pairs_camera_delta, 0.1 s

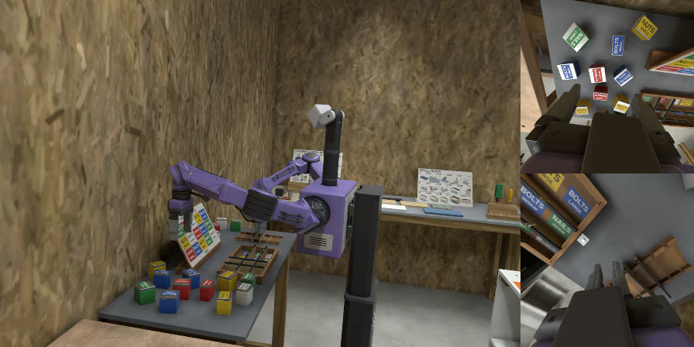R -1 267 2075, -6 99 15, -69 -15 71, 20. L -276 206 1533, -5 99 16, 28 -14 95, 94. Base. Camera 682, 5 -99 -16

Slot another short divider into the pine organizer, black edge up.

R: position x=+12 y=-9 z=+81 rotation rx=+1.8 ry=-19.4 rz=-3.6 | L: position x=+0 y=+0 z=+0 rotation rx=-0.1 ry=+0.0 rz=+0.0 | base forward=+0 left=+0 turn_left=+0.0
